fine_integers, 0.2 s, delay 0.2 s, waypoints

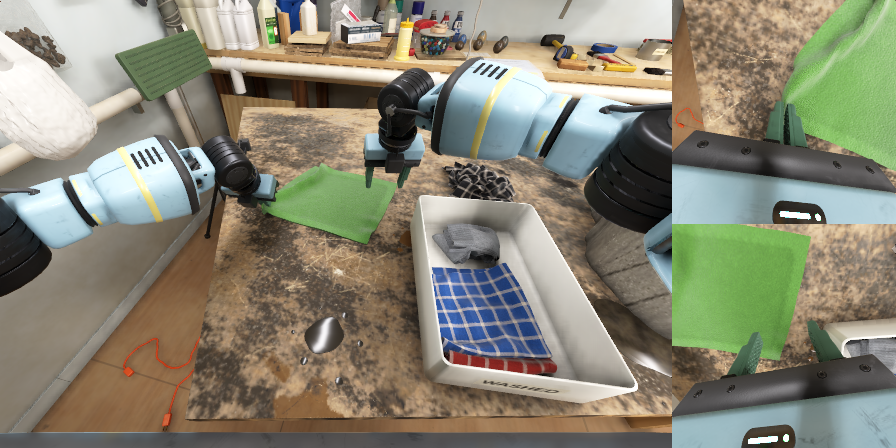R 658 -113 118, 21 0 -98, 0 -100 0, 64. L 680 185 38, 47 -6 -88, -15 -99 -1, 4. Base. Head 0 47. Camera 184 0 483, 68 0 -73, 0 -100 0
65848,-11337,11772,-31233,-68,-3364,6353,67956,18528,3835,30097,-2253,7573,405,0,0,0,-5,8208

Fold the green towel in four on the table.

65813,-10670,11534,-31232,-59,-3353,6353,67673,19746,3784,30159,-2172,7520,146,-4,0,0,-5,8233
